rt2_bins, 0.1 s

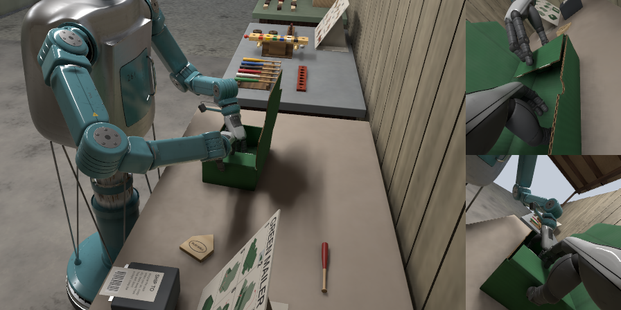R 433 -75 85, 5 37 -93, 9 92 38, 61, tips 15 12 124, 21 100 126, 5 77 125. L 432 59 16, 0 2 -100, -66 75 2, 35, tips 15 -20 124, 20 -69 124, 4 -71 124. Base. Camera 670 -1132 777, -17 83 -53, 98 22 3

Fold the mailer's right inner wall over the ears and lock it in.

0 128 128 124 123 127 128 94 128 128 128 128 128 128 127 128 128 128 128 128 128 128 128 154 128 128 128 128 128 128 128 128 128 128 128 128
